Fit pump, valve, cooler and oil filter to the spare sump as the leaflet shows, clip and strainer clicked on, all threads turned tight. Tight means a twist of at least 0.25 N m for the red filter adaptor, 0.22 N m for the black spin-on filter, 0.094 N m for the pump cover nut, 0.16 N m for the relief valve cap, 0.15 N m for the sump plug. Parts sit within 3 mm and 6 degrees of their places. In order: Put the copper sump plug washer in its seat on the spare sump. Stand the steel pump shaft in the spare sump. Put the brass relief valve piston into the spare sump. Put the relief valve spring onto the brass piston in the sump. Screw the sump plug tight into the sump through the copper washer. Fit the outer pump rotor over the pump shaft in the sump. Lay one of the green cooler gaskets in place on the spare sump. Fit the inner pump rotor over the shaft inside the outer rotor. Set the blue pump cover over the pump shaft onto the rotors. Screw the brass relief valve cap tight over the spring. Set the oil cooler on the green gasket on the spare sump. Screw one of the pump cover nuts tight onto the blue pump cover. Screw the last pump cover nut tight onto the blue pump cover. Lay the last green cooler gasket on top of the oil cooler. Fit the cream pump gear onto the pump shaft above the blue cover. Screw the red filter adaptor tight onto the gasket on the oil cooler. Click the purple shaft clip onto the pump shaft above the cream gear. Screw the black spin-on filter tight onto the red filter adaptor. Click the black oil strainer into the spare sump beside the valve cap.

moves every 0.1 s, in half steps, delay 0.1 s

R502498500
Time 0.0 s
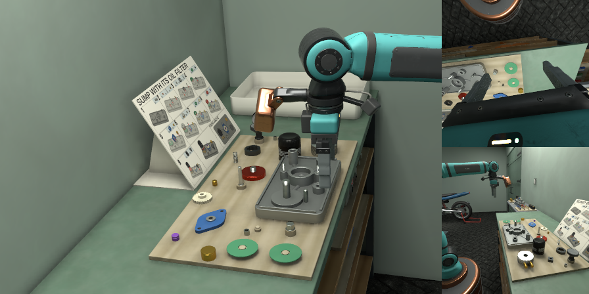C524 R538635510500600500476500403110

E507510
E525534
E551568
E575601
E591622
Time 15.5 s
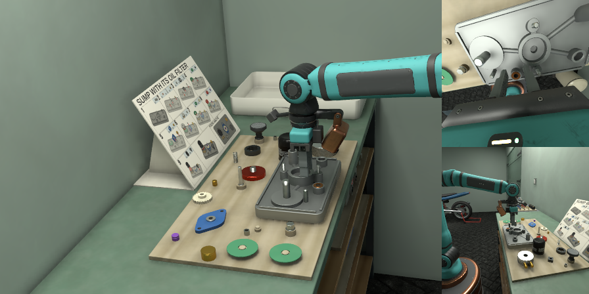C524 R535673588501600499533500594033

R356490585
R361496581
R373498574
R393498563
R410498553
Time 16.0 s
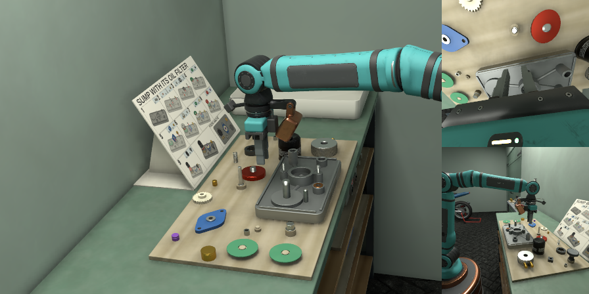C524 R509671604501600499533501594026

R437504537
R457510523
R479508512
hold
hold
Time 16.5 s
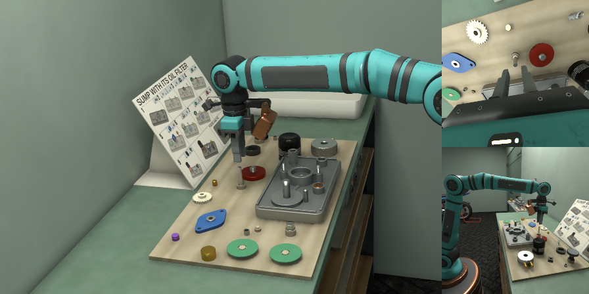C524 R496672612501600499533501594026

hold
R501498497
hold
R501500497
R501516497
R501534497
R501548497
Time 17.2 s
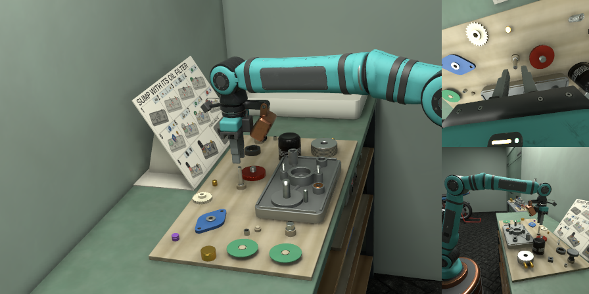C524 R495674612500600499533500594026

R501548497
R503538497
R501524497
R503514497
R501506497501500502474
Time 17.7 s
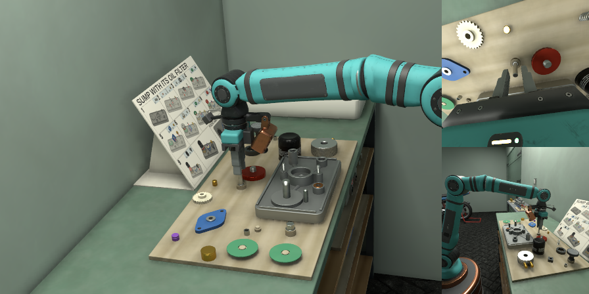C524 R495682612500600499533500594026

hold
hold
hold
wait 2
R501476497
R503452497
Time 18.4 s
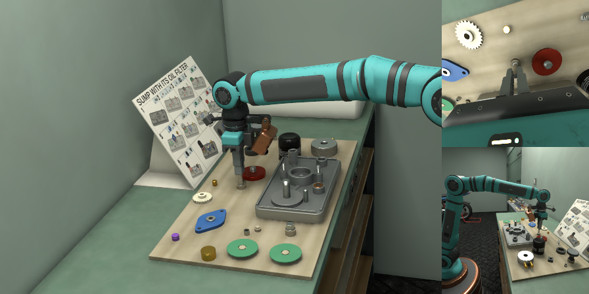C524 R495683612500600500533501594009

R511418496
R525394491
R559388481
R594394471
R631422462
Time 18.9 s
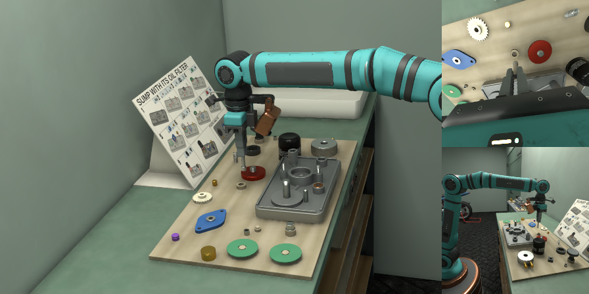C524 R500667611500600500533501594009

R652452457
R654488455
R642512459501500497500
R613534465
R582548475
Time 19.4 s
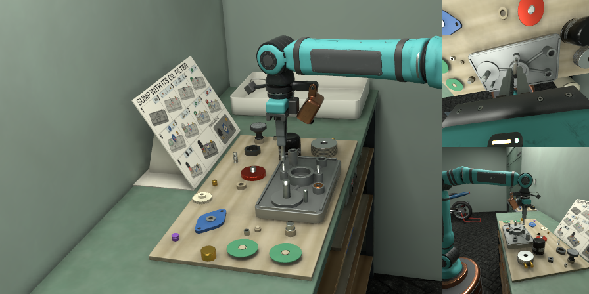C524 R527661603499600500533500594009

R550552485
R526548491
R513532493
R505518496
hold
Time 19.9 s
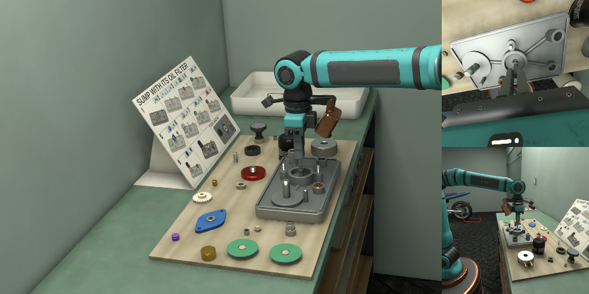C524 R535670601500600500533500594009

hold
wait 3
R501500497499500503500
R502504499
R502508499
R502510499
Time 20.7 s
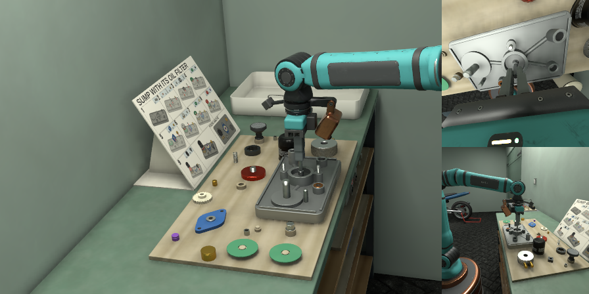C524 R535671601500600500533500594009

R501512497
R501512497
R501510497
R501510497
R501510497
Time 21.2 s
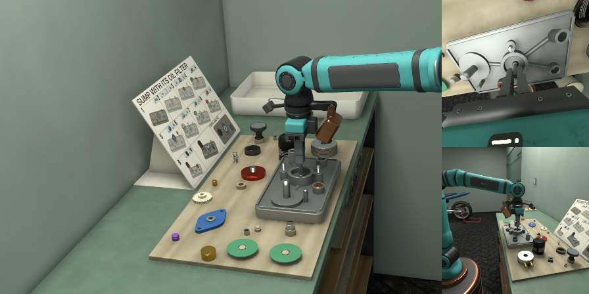C524 R535674601499600499533501594009

R501508497
hold
R502502499
hold
hold
R502500499500500500510
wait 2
